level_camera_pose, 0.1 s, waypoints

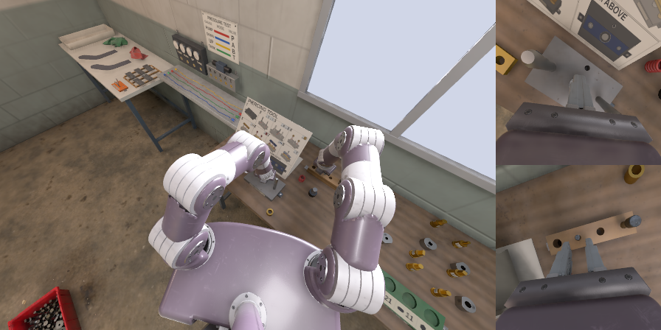R 398 801 489, 32 90 28, 67 0 -74, 28. L 93 814 464, 12 90 41, 96 0 -29, 0. Base. Camera 892, 0 84 55, 100 0 0
R599700372532590528567500426028 L523704366512590541596500471000 B500500500

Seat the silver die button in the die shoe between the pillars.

L523709366512591540596500472000 B500500501
